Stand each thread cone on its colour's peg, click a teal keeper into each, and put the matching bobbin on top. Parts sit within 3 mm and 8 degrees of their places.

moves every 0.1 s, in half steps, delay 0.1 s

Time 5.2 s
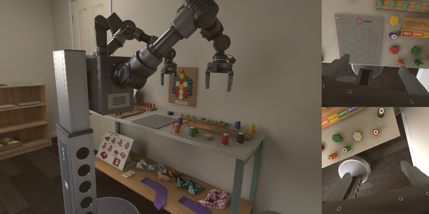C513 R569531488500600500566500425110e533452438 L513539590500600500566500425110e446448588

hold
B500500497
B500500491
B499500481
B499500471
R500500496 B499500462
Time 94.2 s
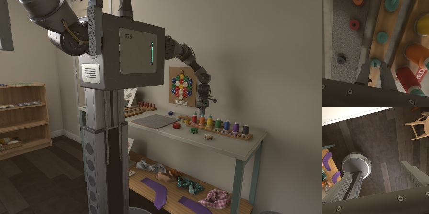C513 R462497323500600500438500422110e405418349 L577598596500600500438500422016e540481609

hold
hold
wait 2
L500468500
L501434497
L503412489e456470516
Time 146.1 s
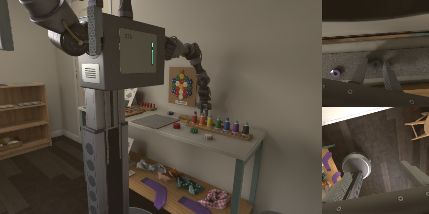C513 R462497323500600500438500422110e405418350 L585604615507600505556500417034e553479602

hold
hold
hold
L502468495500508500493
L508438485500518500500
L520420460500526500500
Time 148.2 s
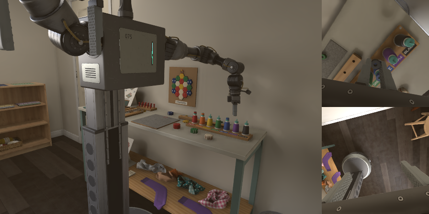C513 R462497323500600500438500422110e405418349 L620578547508600498475500403020e573486586

L542496415500526500500
L531504439502520499500e536512448
L517506467
L505502488499504498500
hold
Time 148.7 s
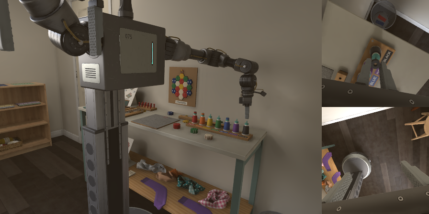C513 R462497322500600500438500422110e405418349 L629577528508600497456501410020e584490572

hold
hold
L500512500
L500524500
L499534503
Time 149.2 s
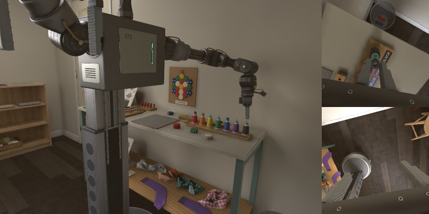C513 R462497323500600500438500422110e405418350 L629578528508600496456500410020e584491572

L499534503
L499524503
hold
hold
L500502500501500502512
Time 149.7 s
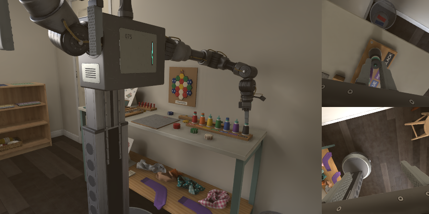C513 R462497323500600500438500422110e405418350 L629584528508600496456500410020e584493571

hold
hold
L500500500
hold
hold
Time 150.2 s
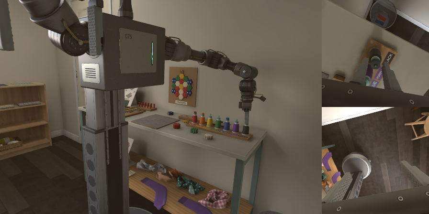C513 R462497323500600500438500422110e405418350 L629584529507600496456500410032e584493571

hold
hold
hold
L499472503499494498500
L497448508499488498500
L492452529499482498500
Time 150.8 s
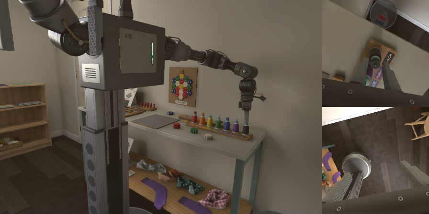C513 R462497323500600500438500422110e405418350 L629583529508600496457500410032e584492572

L486478557500476500500
L481506586500468500500
L477522604499462498500
L476530614499458498500
L475530617501458497500
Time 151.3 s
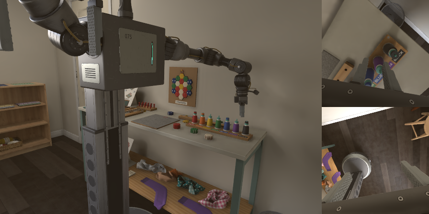C513 R462497322500600500438500422110e405418350 L626578543509600498478500402032e577488582

L475530617501458497500
L474530615501458497500
L474530615501458497500
L474530615500458496500
L475532617500458496500
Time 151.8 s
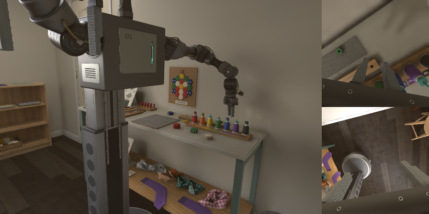C513 R462497322500600500438500422110e405418349 L619586571511599502514501401032e566482593

L476534609501460497500
L481540584501466497500
L488546556499472498500
L494536528500484500500
hold
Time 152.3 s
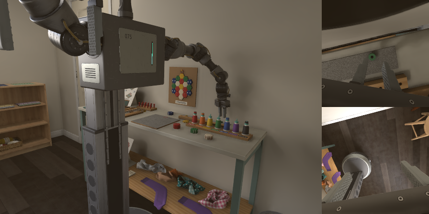C513 R462497323500600500438500422110e405418349 L614595595513599506544500410032e563481595

hold
hold
hold
hold
L500514500
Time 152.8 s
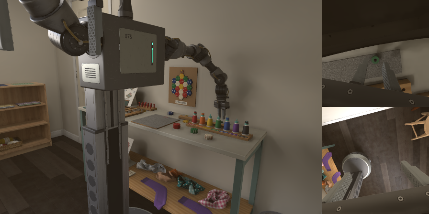C513 R462497323500600500438500422110e405418350 L614597596512599506546500411032e564482595

L500530500
L500538500
L498532501
L500520500
hold
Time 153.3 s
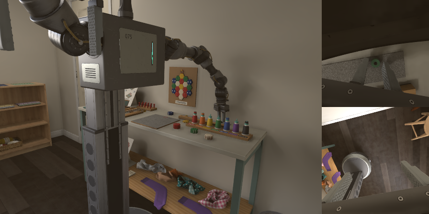C513 R462497323500600500438500422110e405418350 L614603596512599506546500411032e566485593

hold
L498498501500498500484
hold
hold
L500500500
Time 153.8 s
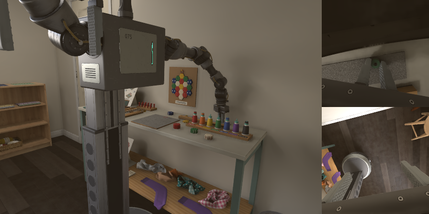C513 R462497323500600500438500422110e405418350 L614604596512599506547500412020e566486592

hold
L500500500500500500495
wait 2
L498470496500510500504
L494440488500518500500
L485420467500528500500e459452535
L473418444500534500500e455460535
L465428424500536500500e458466528
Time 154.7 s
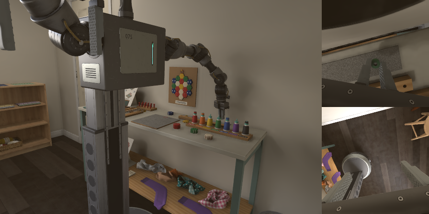C513 R462497323500600500438500422110e406418350 L613595593513599505537500407019e562480596

L461440412500536500500
L458456405498536501500
L457462403498536501500
L456466401498536501500
L458470407500534500500
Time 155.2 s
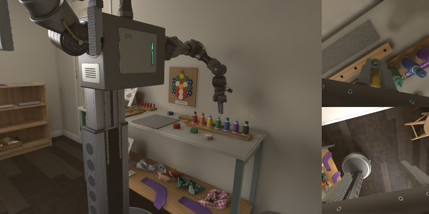C513 R462497323500600500438500422110e405418349 L603581572514599501507500400019e555473601

L465482424501528502500
L474494446501522502500
L487502471
hold
hold
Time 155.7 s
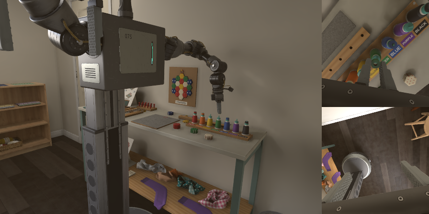C513 R462497322500600500438500422110e405418349 L596577556514599499486501401019e557474599

hold
hold
L497510499
L497522499
L497532499
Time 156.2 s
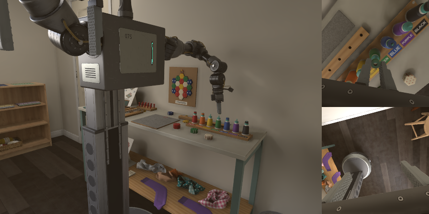C513 R462497323500600500438500422110e405418349 L595578556514599498486500401019e558475599

L500534500
L500522500
L498510501
hold
hold
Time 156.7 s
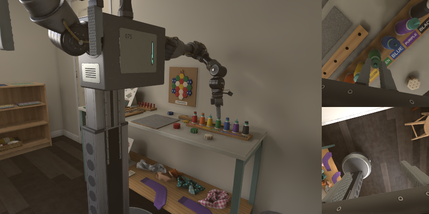C513 R462497323500600500438500422110e405418349 L595584555514599498486500401019e560477598

L500500500
L500500500500500500512
hold
hold
hold
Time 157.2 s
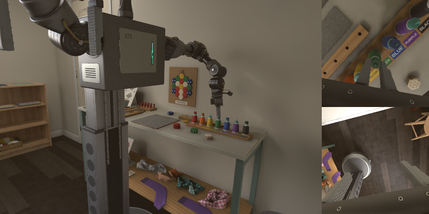C513 R462497323500600500438500422110e405418349 L595584556514599498486500401025e560477598

hold
hold
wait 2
L501476502500496500500
L499454507500492500500
L488452529499484503500
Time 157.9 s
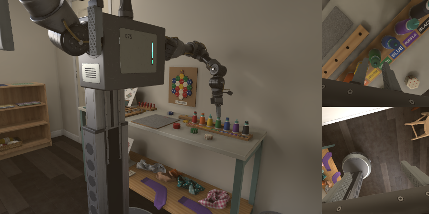C513 R462497323500600500438500422110e405418349 L595581556514599499487500401031e559476598

L475472556500478504500
L465496581500472504500e450470526
L460514597500466504500e448472525
L458522605498464505500e448474522
L457522608498464505500e450476521
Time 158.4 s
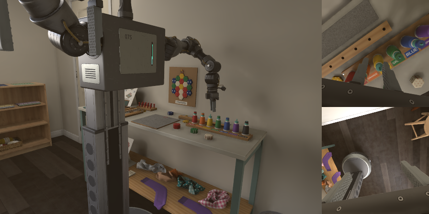C513 R462497323500600500438500422110e405418350 L588578572510599501510500400031e549469604

L458522605498464505500
L458522601500464504500
L457522603500464504500
L458522605498464505500
L458524605498464505500
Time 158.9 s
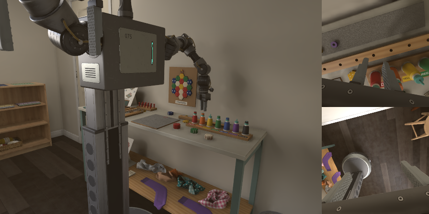C513 R462497322500600500438500422110e405418349 L577583598506600502539500408031e539464608

L458524603497464504500
L458532601497464504500e480522510
L461540594497464504500
L472550568497470504500
L485552544499476503500
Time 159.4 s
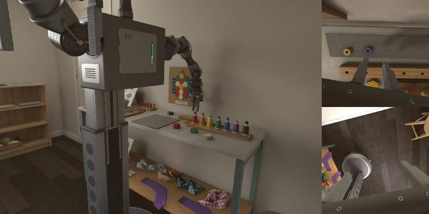C513 R462497323500600500438500422110e405418350 L567591622501600501565500424031e534468610

L494536519499486503500
L497516508
hold
hold
hold
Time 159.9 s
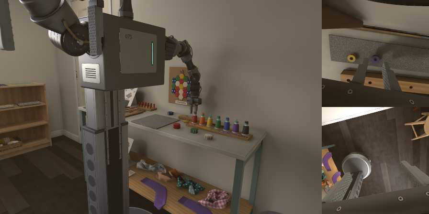C513 R462497323500600500438500422110e405418350 L566598626500600500572500430031e537474610

L500516500
L500530500
L500538500
L500532500
L500520500
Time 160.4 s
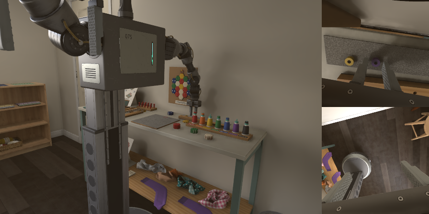C513 R462497323500600500438500422110e405418350 L566603626500600500571500430031e539477609

hold
hold
L499498498500500500485
hold
L500500500
hold
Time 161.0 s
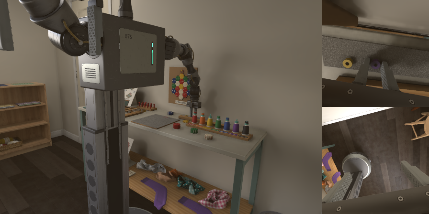C513 R462497323500600500438500422110e405418350 L566605626500600500571500430020e540479609

L500500500500500500494
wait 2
L502468495500510500500
L510436484500520500500
L524420459500530500500
L539428428500536500500
